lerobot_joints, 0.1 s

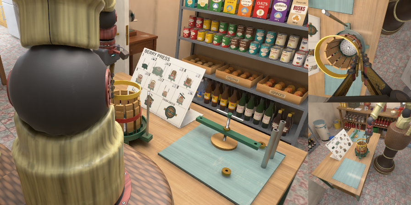R joints -40 20 30 96 -2 32 -53, 458 356 246, 4 1 -100, -100 -8 -4, 3. Torso joints 396. Base. Camera -144 -268 678, 72 50 -48, 59 -81 4
{"j1.pos": -40.2, "j2.pos": 20.3, "j3.pos": 30.0, "j4.pos": 95.9, "j5.pos": -2.0, "j6.pos": 31.7, "j7.pos": -52.9, "grip.pos": 2, "t1.pos": 395.8, "forward.pos": 0.0, "left.pos": 0.0, "turn_left.pos": 0.0}

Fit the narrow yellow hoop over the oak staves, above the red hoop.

{"j1.pos": -39.7, "j2.pos": 21.1, "j3.pos": 30.0, "j4.pos": 95.4, "j5.pos": -0.7, "j6.pos": 31.7, "j7.pos": -54.5, "grip.pos": 0, "t1.pos": 395.8, "forward.pos": 0.0, "left.pos": 0.0, "turn_left.pos": 0.0}
